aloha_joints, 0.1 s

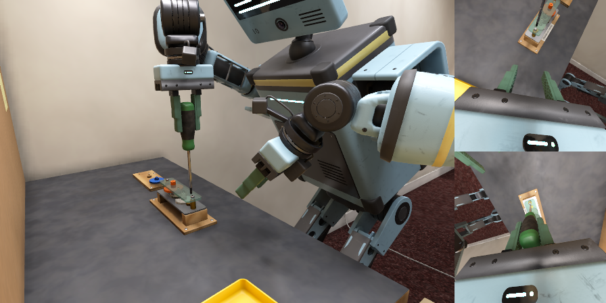R joints 143 -2 -90 72 -68 96 -20, 488 75 228, 0 0 -100, 100 7 0, 29. L joints 91 79 -56 139 -88 55 -3, 410 210 125, 32 -58 -75, -87 -49 1, 50. Torso joints 359. Base. Camera 658 641 322, -41 -88 -25, -91 42 -2
[1.591, 1.384, -0.981, 2.427, -1.528, 0.968, -0.049, 0.46, 2.488, -0.031, -1.577, 1.252, -1.193, 1.670, -0.341, 0.26, 0.359, 0.000, 0.000, 0.000]

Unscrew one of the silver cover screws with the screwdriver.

[1.588, 1.384, -0.982, 2.427, -1.530, 0.966, -0.050, 0.46, 2.522, -0.031, -1.621, 1.263, -1.157, 1.633, 0.108, 0.01, 0.360, 0.000, 0.000, 0.000]
